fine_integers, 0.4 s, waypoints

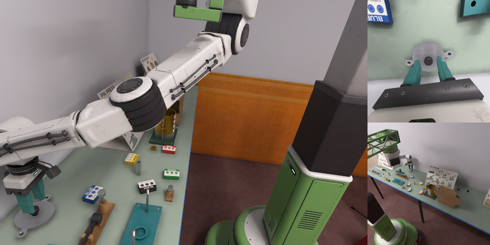R 821 288 62, 0 0 -100, -9 100 0, 41. Base. Camera 398 707 586, 4 -90 -44, -99 -9 10
82096,28825,6209,-1392,31377,35,4133,0,0,0

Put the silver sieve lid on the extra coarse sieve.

83012,28612,2469,-2200,31363,-10,4133,1,2,-1
